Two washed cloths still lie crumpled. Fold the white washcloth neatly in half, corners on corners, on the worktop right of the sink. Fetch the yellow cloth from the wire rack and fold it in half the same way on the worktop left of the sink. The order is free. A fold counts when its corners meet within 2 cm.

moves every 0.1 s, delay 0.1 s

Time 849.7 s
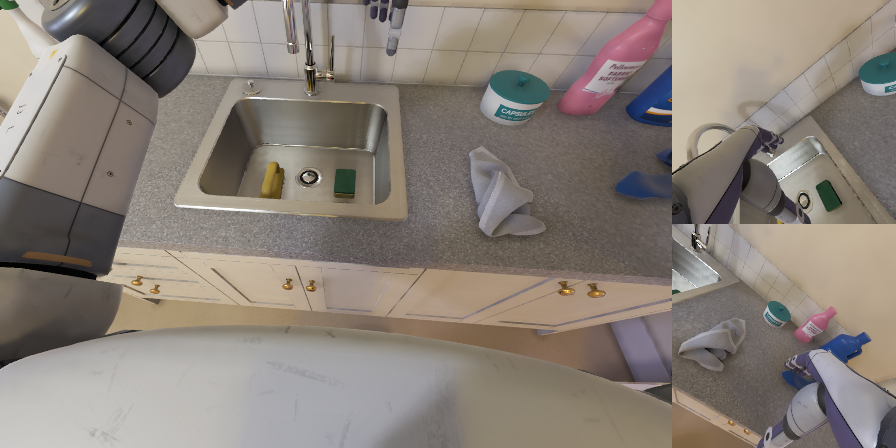C559 R635557297500600500508500600096t515488623i521606624m504606625r487607622l472604602e637565214 L522550374500600500492500400096t515512623i521394624m504394625r487393622l472396602e446532327 E505559

hold
B500496500
B500487500
B500474500
B500461500
B500449500
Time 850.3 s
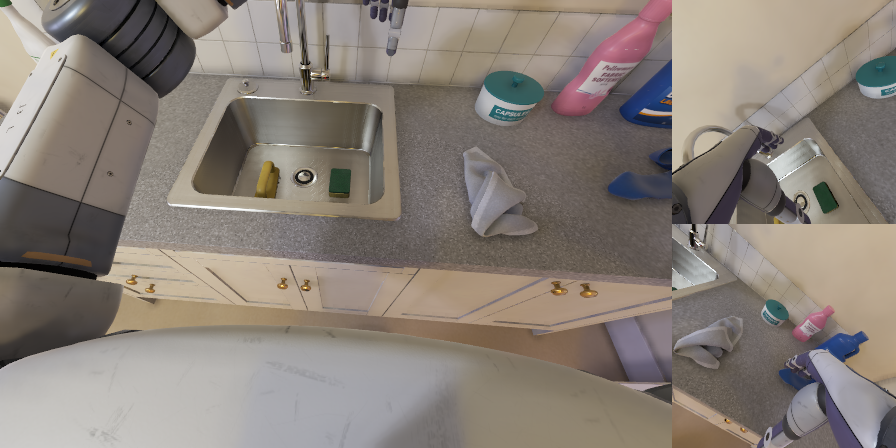C559 R636557296501600500508500600096t515488623i521606624m504606625r487607622l472604602e638565214 L523549374501600500492500400096t515512623i521394624m504394625r487393622l472396602e447532327 E505559

B500441500
B500435500
B501433501
B501433501
B500436500
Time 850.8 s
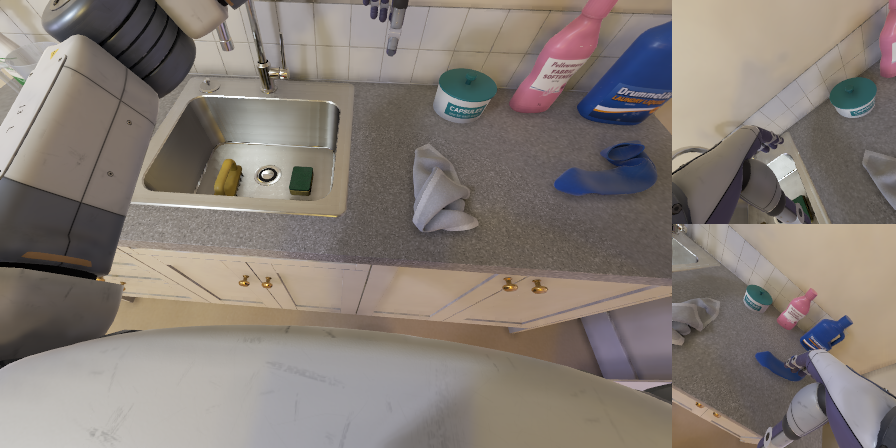C559 R635557297500600500508500600096t515488623i521606624m504606625r487607622l472604602e637565214 L522550374500600500492500400096t515512623i521394624m504394625r487393622l472396602e446532327 E505559

B499442500
B500450500
B501462500
B500475500
B499489500
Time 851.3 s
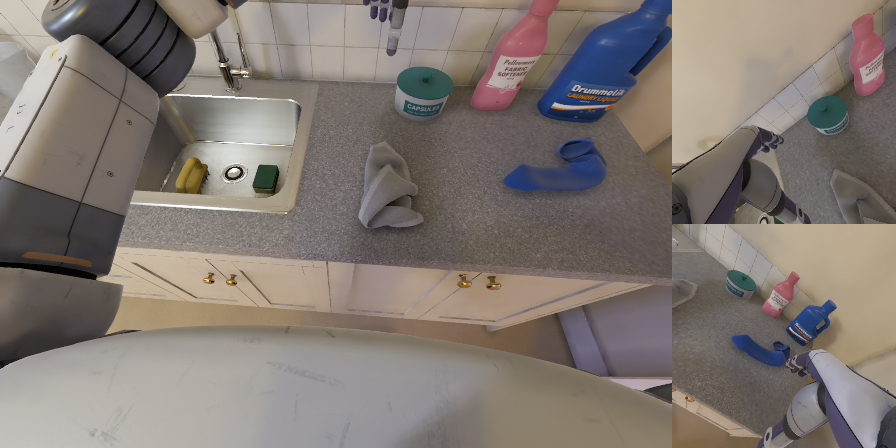C559 R635558297500600500508500600096t515488623i521606624m504606625r487607622l472604602e635565214 L522550374500600500492500400096t515512623i521394624m504394625r487393622l472396602e444532327 E505559

hold
hold
hold
hold
hold
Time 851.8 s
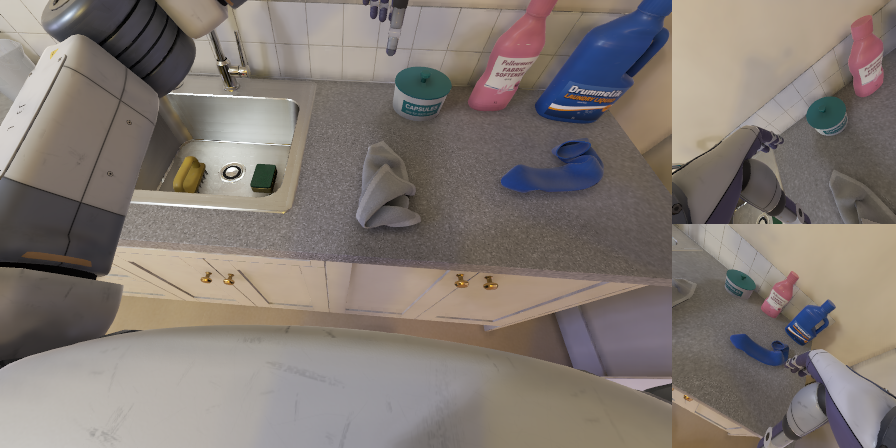C559 R636557297500600500508500600096t515488623i521606624m504606625r487607622l472604602e637565214 L522550374500600500492500400096t515512623i521394624m504394625r487393622l472396602e446532327 E505559

hold
hold
hold
hold
hold
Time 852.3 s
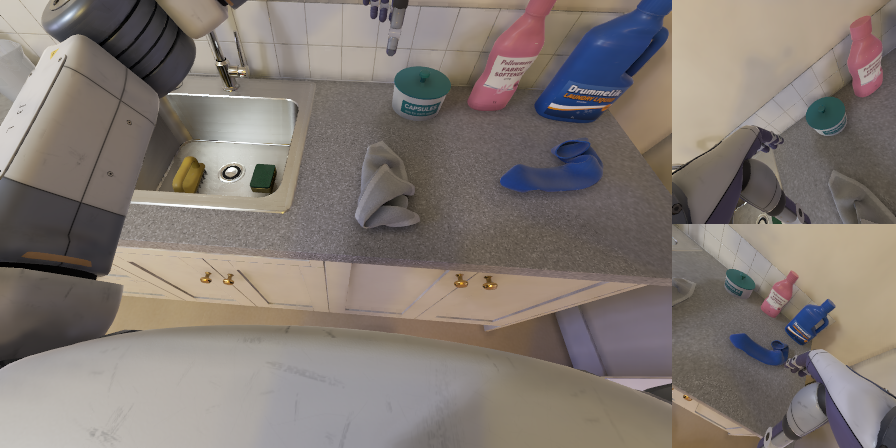C559 R636557297500600500508500600096t515488623i521606624m504606625r487607622l472604602e637565214 L522550374500600500492500400096t515512623i521394624m504394625r487393622l472396602e446532327 E505559

hold
hold
Li501500500r500516501l500505502
Li502500500m501500500r500544493l502529507
Li502500500m502500500r502562465l506558491
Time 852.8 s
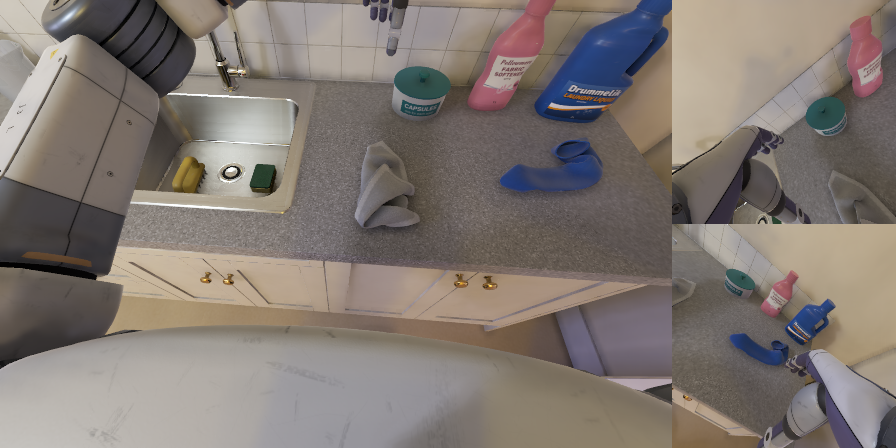C559 R635557297500600500508500600096t515488623i521606624m504606625r487607622l472604602e637565214 L522550374500600500492500400096t515512623i522395624m504394625r487412622l472405606e446532327 E505559

Lr503549448l507559463
Lr502520456l505534455
Li501500500r501504480l501507468
Ll500499489
Lr500500498
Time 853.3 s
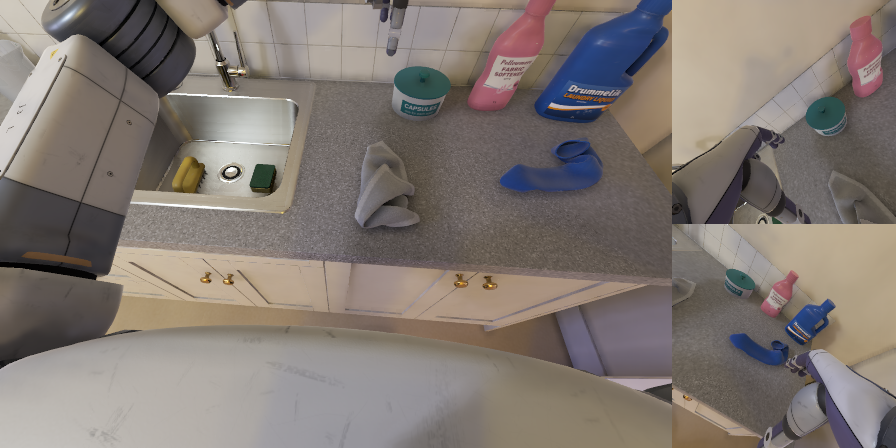C559 R635557297500600500508500600096t515488623i521606624m504606625r487607622l472604602e637565214 L522550374500600500492500400096t515512623i524395624m506394625r490460570l479461563e446532327 E505559

Lr500500496l500500497
Ri501500500m501500500r500484501l500495502 Lr500500498l500500498
Ri502500500r500456492l502471507 Lr500500498l500500498
Rm502500500r502438465l506442491 Ll500500499
Ri502500500r503452448l507441463
Rr503478457l505466455
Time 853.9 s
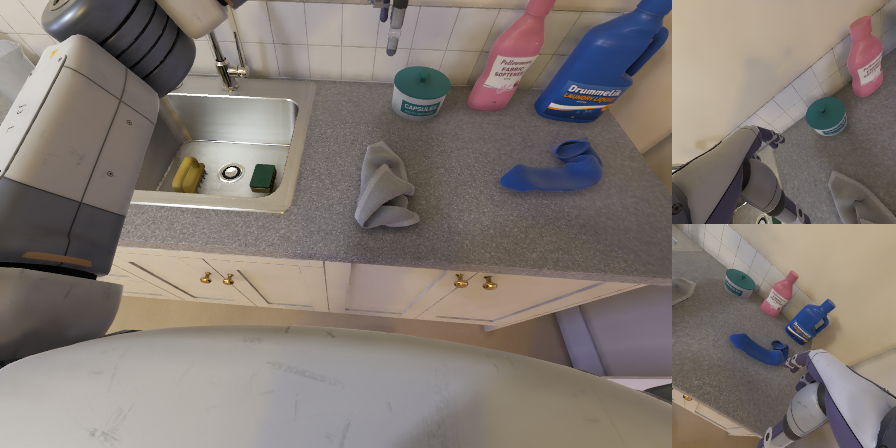C559 R635557297500600500508500600096t515488623i523605624m505606625r488550602l475558604e637565214 L522550374500600500492500400096t515512623i524395624m506394625r490460567l478461560e446532327 E505559

Rl501493468
Rr500500495l500501489
Rr500500496l501500495
hold
R500502500l500500498
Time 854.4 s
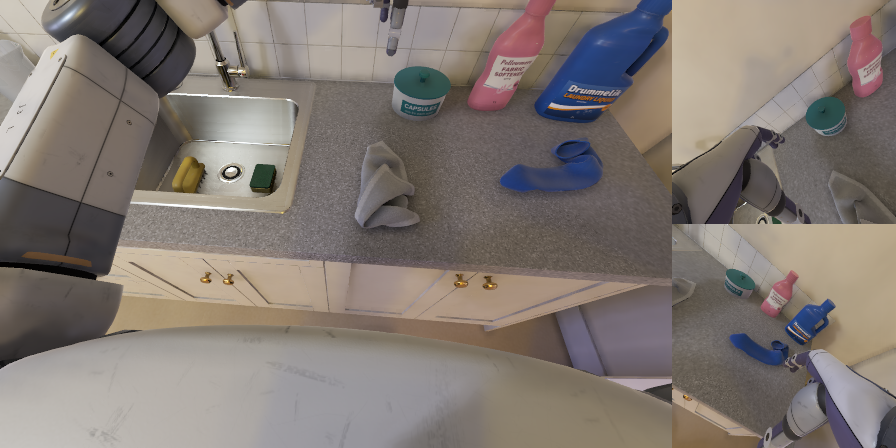C559 R635557297500600500508500600096t515488623i524605624m506606625r490540568l479539562e637565214 L522550374500600500492500400096t515512623i524395624m506394625r490460567l478461560e446532327 E505559

R499504501499501501500l500500499
R498507502499502502500e499504501
R497509503499502503500e499506503
R496512504499503503500e499508504
R495514505498503503500e499510504
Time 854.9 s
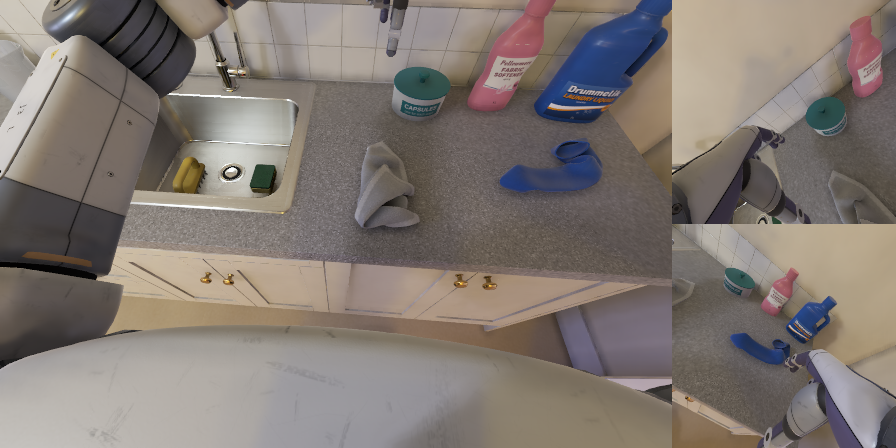C559 R635560297497600499510501599096t515488623i524605624m506606625r490540566l479539560e636568214 L522550374500600500492500400096t515512623i524395624m506394625r490460567l478461560e446532327 E505559

R493516506497504504500e499510505
R492518507497504505500e498512506
R490520508497504505500e498513507
R488521510497504505500e498514508
R485522511497504506500e498514510
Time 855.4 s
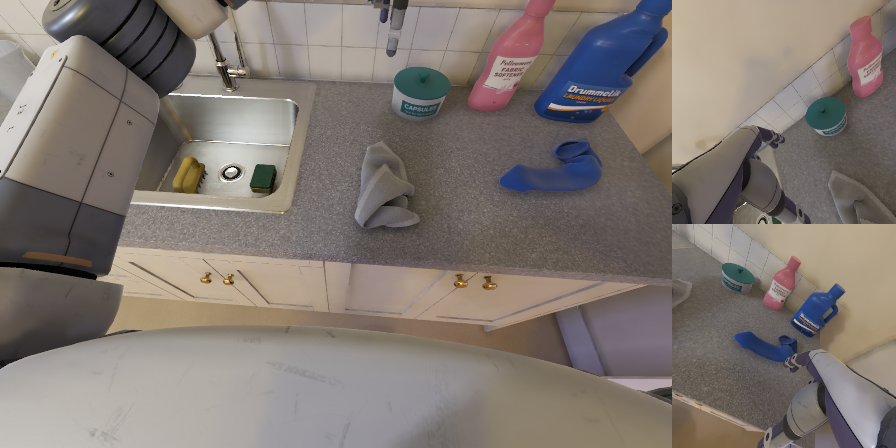C559 R630569300490599495517507598096t515488623i524605624m506606625r490540566l479539560e636573218 L522550374500600500492500400096t515512623i524395624m506394625r490460567l478461560e446532327 E505559

R482523512497504506500e497515511
R479524514497504506500e497515513
R476523516497504506500e496516517
R473523517497504506500e496517519
R470522518497503505500e495517522
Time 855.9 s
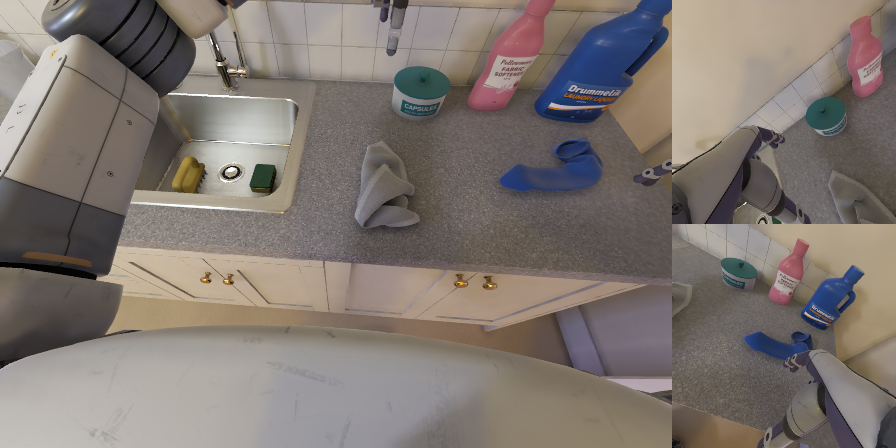C559 R620580307479597490522514596096t515488623i524605624m506606625r490540566l479539560e634581225 L522549374500600500492500400096t515512623i524395624m506394625r490460567l478461560e446532327 E505559

R467521519496502505500e496514524
R464519519497501504500e495514526
R461517519497501504500e495513527
R458515519e493513529
R457513519498500502500e493509531
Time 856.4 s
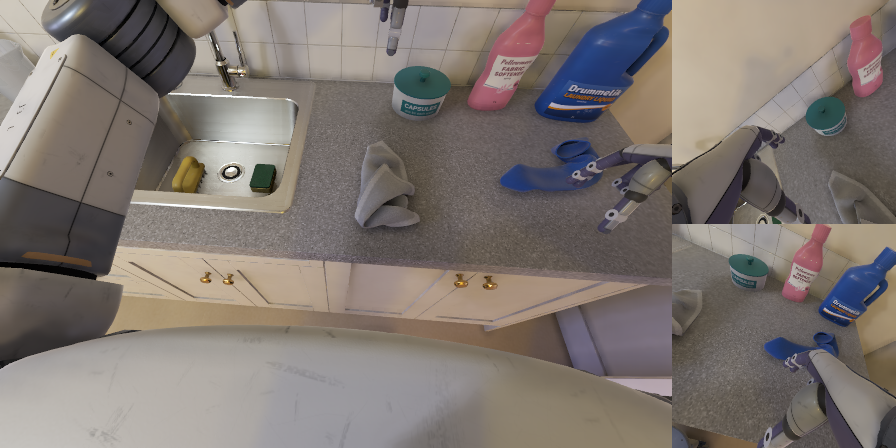C559 R603589316472595486524521595096t515488623i524605624m506606625r490540566l479539560e632587237 L522549374500600500492500400096t515512623i524395624m506394625r490460567l478461560e446531327 E505559

R455511518e493507532
R454509517499499501500
R453506515500499500500e493502534
R454505512500498499500e493498534
R455504510501498498500e493496533
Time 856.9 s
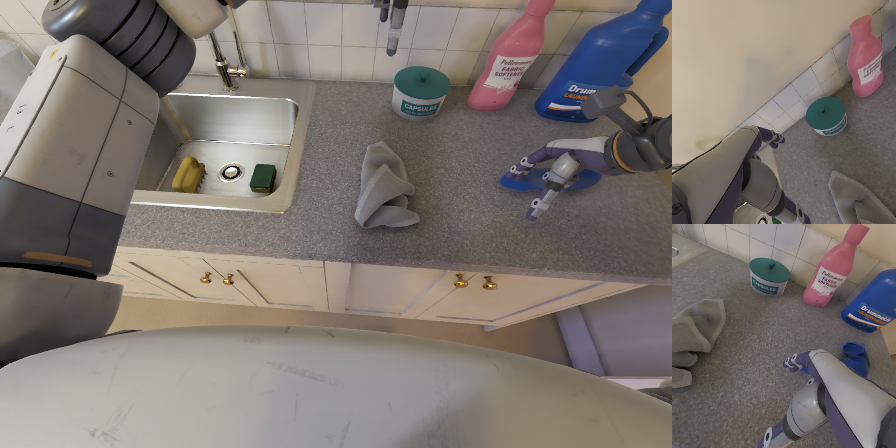C559 R581593324472595484523523595096t515488623i524605624m506606625r490540566l479539560e628588254 L522550374500600500492500400096t515512623i524395624m506394625r490460567l478461560e446532327 E505559

R457503508501498497500e493493532
R459501506502498496500e493491532
R462501504503498496500e493488530
R464501503503498495500e493487530
R467501501503498495500e493485528
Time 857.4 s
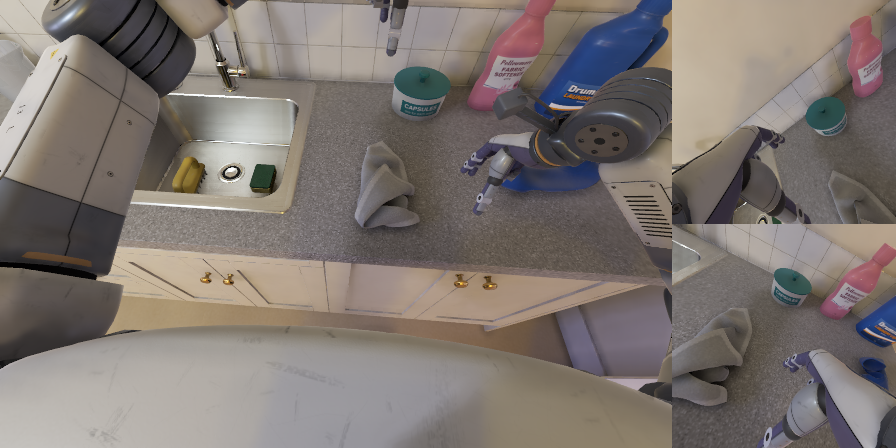C559 R561595327478597486521519596096t515488623i524605624m506606625r490540566l479539560e625584269 L522550374500600500492500400096t515512623i524395624m506394625r490460567l478461560e446532327 E505559

R471501500503498495500e492484527
R475501499504498495500e494483523
R479501498504499495500e494483521
R481501498504499495500e494482520
R484501497504499495500e494482518
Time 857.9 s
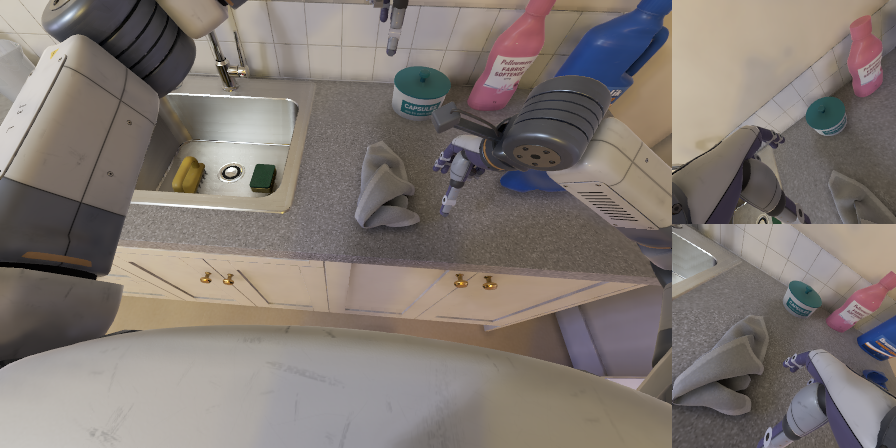C559 R549595327488599491519511597096t515488623i524605624m506606625r490540566l479539560e622576281 L522550374500600500492500400096t515512623i524395624m506394625r490460567l478461560e446532327 E505559

R487501498504499495500e494482516
R490501498504499495500e495485513
R492502498503500496500e494485512
R494501498503500496500e496486510
R495501498502500497500e497488508
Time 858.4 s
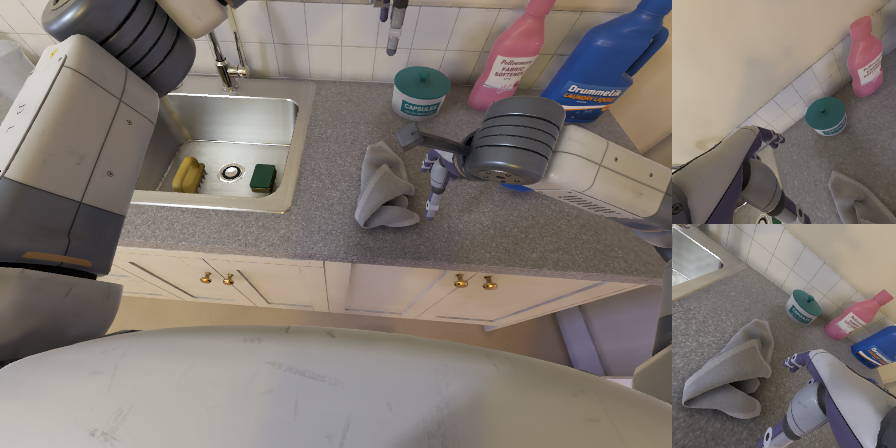C559 R544596327496600497519504598096t515488623i524605624m506606625r490540566l479539560e619568288 L522549374500600500492500400096t515512623i524395624m506394625r490460567l478461560e446532327 E505559

R496501498502499497500e499490506
R497501499e499494504
R498500500501500499500e500495503
hold
R500500500
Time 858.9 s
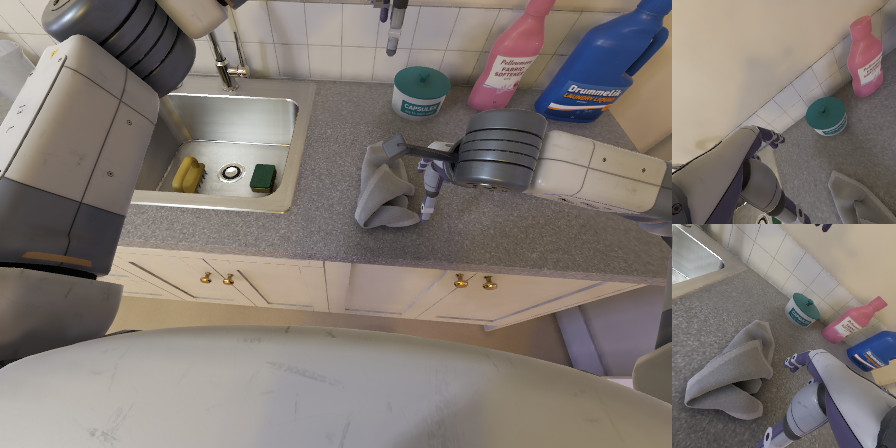C559 R542596326500600500519500598096t515488623i524605624m506606625r490540566l479539560e619565290 L522550374500600500492500400096t515512623i524395624m506394625r490460567l478461560e446532327 E505559

hold
hold
R500501499t500508501i500489501m500492500 L500504497501507498500t500492501i500511501m500508500
Rt500512501i500485501m500488500 L499508493502515496500t500488501i500515501m500512500
R499502499500501499500t500513501i500487500m500488500 L498512491503520495500t500487501i500514500m500512500
R498502500t500512500i500489500m500488500 L497512492503520494500t500488500i500511500m500512500
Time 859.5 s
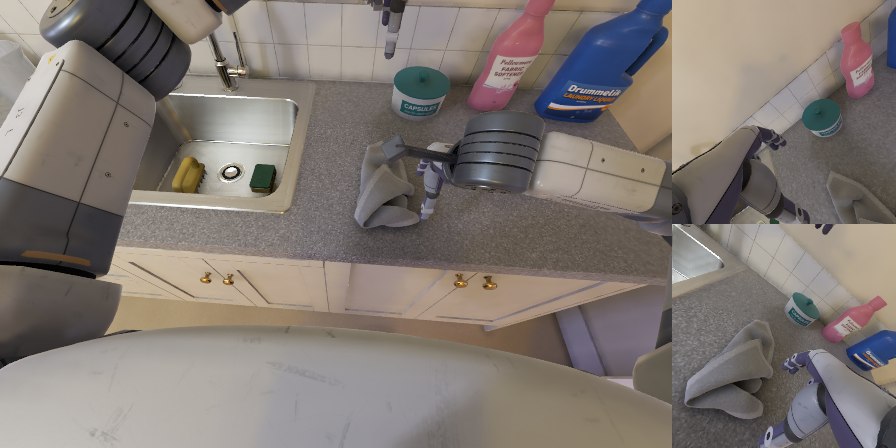C559 R542596326500600500519500598083t515497624i524593626m506597625r490540566l479539560e618565290 L522551373503600501480502402083t515503624i524407626m506403625r490460567l478461560e439536328 E505559

R498503499500501500500t500513500i500488500m500488500 L498512492503520494500t500487500i500512500m500512500
R500502499500501500500t500513500i500487500m500488500 L499511492503520495500t500487500i500513500m500512500
R500502499500501500500t500512500i500488500m500488500 L500511491503520495500t500488500i500512500m500512500
R499502499500501500500t500511500i500495500m500488500 L499512492503520495500t500489500i500511500m500512500
R499503499500501500500t500509500i500495500m500495500 L499512492503520494500t500490500i500505500m500512500
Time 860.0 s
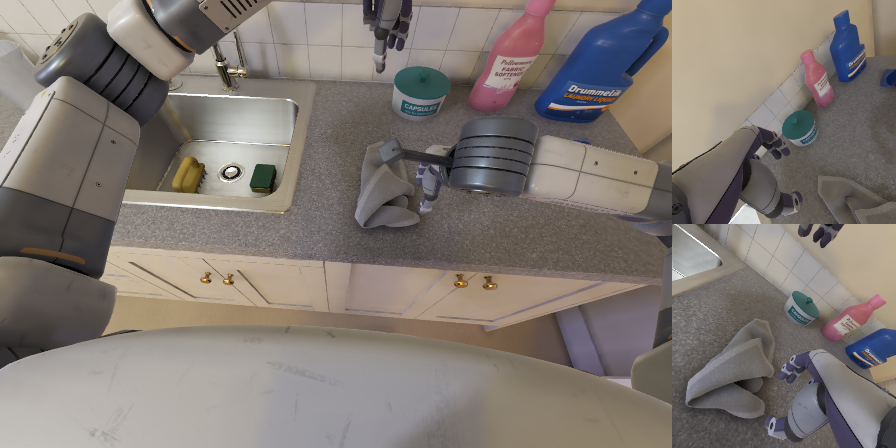C559 R542597326500600500521500598047t515515624i524575625m506579625r490540566l479539560e617566291 L522557369513599504449510415047t515485624i524425625m506421625r490460567l478461560e428547328 E505559

R499502499500502500500t500502500i500497500m500495500 L498512492503520494500t500493500i500504500m500505500
R499502499t500502500m500497500 L499511492503519495500t500497500m500504500e482518495
R499502499t501508498i499495499m500494498r500501499l500500499 L499512492503519495500t500499500i500502500e485518495
R499502499500501500500t500502500i500499500m500498500e499498501 L499512493503520495500t501488497i499507498m500508498r500500498l501500498e486518496
R499502499t501509498i499495499m500495499r500500498e500494502 L499512493502520494500t500495499i499503499m500503499r500500499l501500499
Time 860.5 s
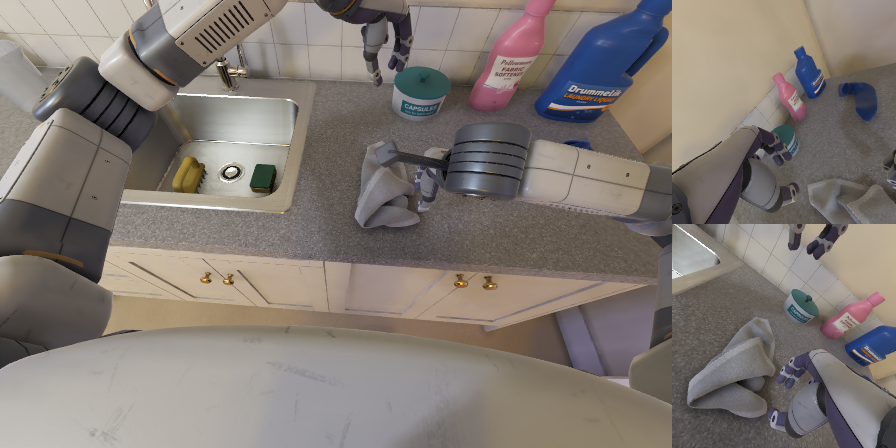C559 R541599325500600500523500597030t515525624i523570625m506570624r491540566l479539560e617566291 L522563365523597504425520436031t515476624i524431625m506431625r490460566l478461560e420556325 E505559

R499502499500501500500t499497501i500502501m500501501r499500500e500492502 L499511493502520494500t500501500i500498500m500499500
R499502499500501500500i500502500e500493502 L499512492503520495500r500500501l500500501
R500502499r500500501e500495501 L499512492503520495500
R500502499500501500500 L499512492503519495500
R500502500t500499500 L499512493503520495500
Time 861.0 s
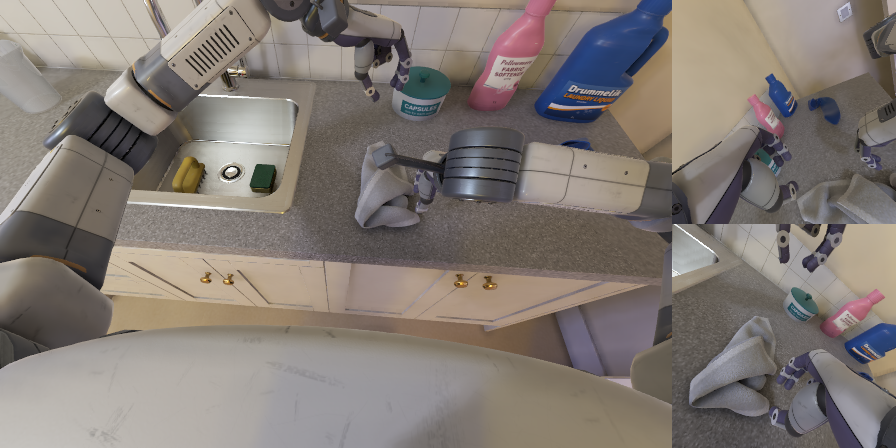C559 R541600325500600500524500597033t515523624i523571625m506571625r490540566l479539559e617563292 L522568361532595499411529465029t515475624i524431625m506431625r490460566l479461560e417566323 E505559

R499502500500501500500 L499511493503520495500
R499502499500501500500 L500511494503520495500
R499502499500502500500 L500511494503520494500
R500502499 L499511494503520495500
R499502499e499495502 L499511494503520495500
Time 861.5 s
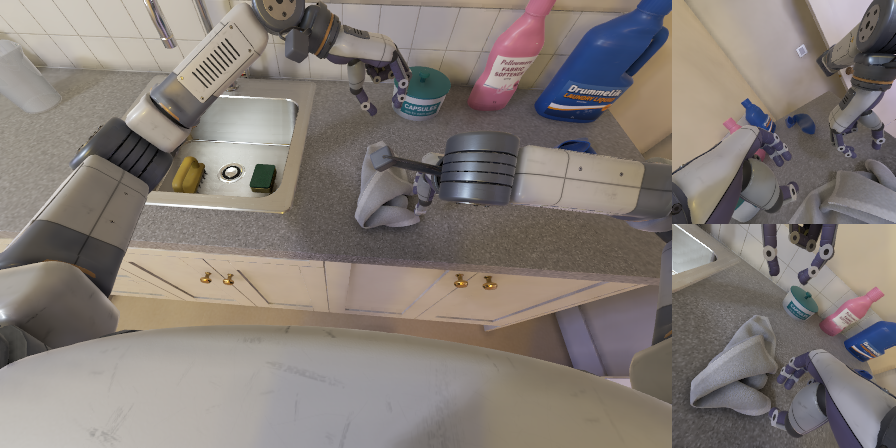C559 R540600324500600500527500596033t515522624i523571625m506571625r490540566l479539559e616564293 L522573357539592492408539498030t515476624i524430625m506431625r490460566l479461560e421574322 E505559

R499502499500501500500e501492502 L499510495503520495500
Re499489503 L500510496503520495500
R500502500500501500500 L500510497503520495500
R500502500500501500500 L500512497503519495500
R499504499 L499524495502513497500
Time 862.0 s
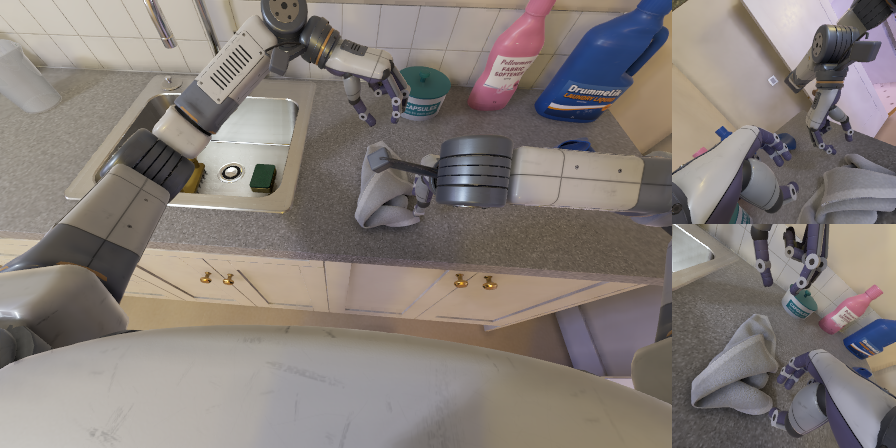C559 R540601324500600500528500596033t515522624i523571625m506571625r490540566l479539559e616561293 L522578355542589483416546530030t515476624i524430625m506431625r490460566l479461560e429577322 E505559

R498506498 L498538492
R498507498 L497548494e493522489
R498507498 L497546498e494519490
L498531501
L500514501
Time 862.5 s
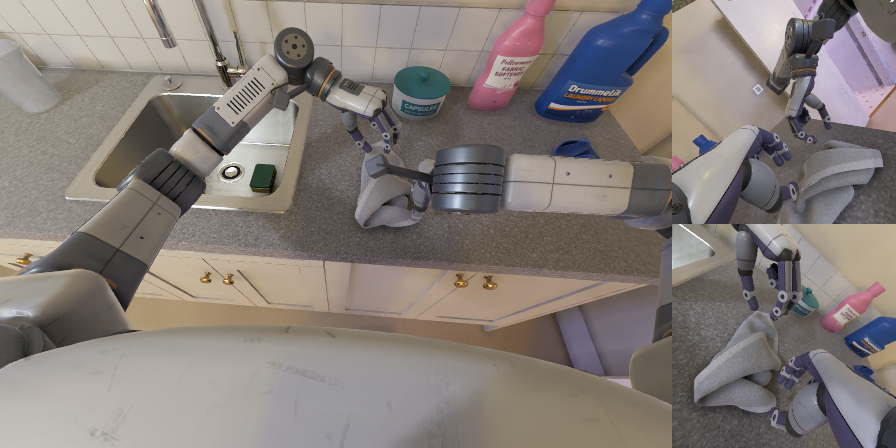C559 R540604323500600500529500596033t515522624i523571625m506571625r490540566l479539559e615563294 L521596353543588480420547537030t515476624i524430625m506431625r490460566l479461560e428586318 E505559

L500501501
hold
hold
hold
R506501506493499501500
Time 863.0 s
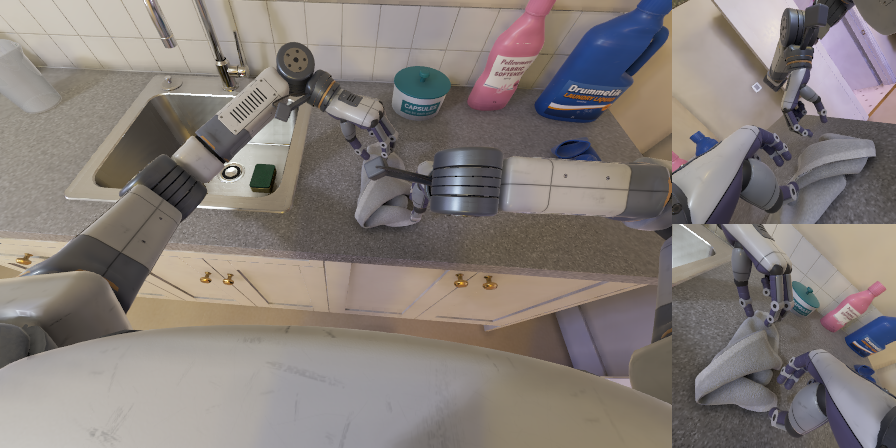C559 R539604323500600500528500596033t515522624i523571625m506571625r490540566l479539559e615563294 L521598353542588480420547537030t515476624i524430625m506431625r490460566l479461560e428586318 E505559

R513502512486498503500
R518502516481497505500
R517502516481496506500
R514506516484497505500
R509510515488497504500
